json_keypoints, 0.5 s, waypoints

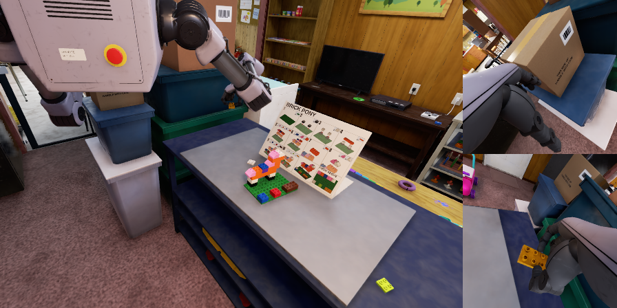R 465 -424 215, 0 0 -100, 26 97 0, 15, tips 16 25 109, 23 65 110, 5 44 70, -11 41 62, -27 38 57. L 470 275 352, 0 0 -100, -100 0 0, 96, tips 15 12 123, 26 -105 124, 5 -106 125, -16 -106 122, -40 -102 103. Base. Camera -674 -218 642, 83 -16 -53, -16 -99 5
{"right": {"points": [464.5, -424.0, 334.7, 460.1, -441.2, 214.7, 469.3, -407.5, 214.7], "thumb": [15.8, 24.5, 108.8], "index": [22.5, 65.0, 109.7], "middle": [5.0, 43.7, 70.4], "ring": [-11.5, 41.0, 62.4], "little": [-27.3, 38.4, 56.7]}, "left": {"points": [469.8, 274.9, 472.3, 411.8, 274.9, 352.3, 527.8, 274.9, 352.3], "thumb": [15.0, 12.0, 123.1], "index": [25.9, -105.4, 124.4], "middle": [5.0, -106.2, 125.3], "ring": [-16.1, -106.3, 121.7], "little": [-39.7, -102.0, 103.2]}, "base": [0.0, 0.0, 0.000]}

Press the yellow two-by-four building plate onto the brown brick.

{"right": {"points": [464.2, -424.2, 334.1, 460.0, -440.0, 214.1, 468.5, -408.8, 214.1], "thumb": [15.8, 26.2, 108.2], "index": [22.6, 63.2, 109.1], "middle": [5.0, 43.6, 70.7], "ring": [-11.3, 40.6, 62.8], "little": [-27.1, 38.6, 56.7]}, "base": [-12.9, -16.7, -0.040]}
